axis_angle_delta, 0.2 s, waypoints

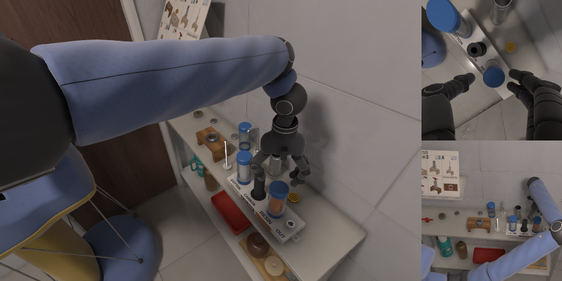R 611 -706 204, 2 -1 -100, 64 -76 2, 69, tips 0 -47 176, 15 45 178, -15 45 178. Base. Camera 227 -919 716, 45 62 -65, 76 -65 -9

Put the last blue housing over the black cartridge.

position: 0.6 2.9 0.3; rotation: -0.10 -0.06 0.99 24.5; gripper: 7.0; thumb: 0.0 -0.1 0.0; index: 0.0 0.1 0.0; middle: 0.0 0.1 0.0
base: 0.0 0.0 0.0
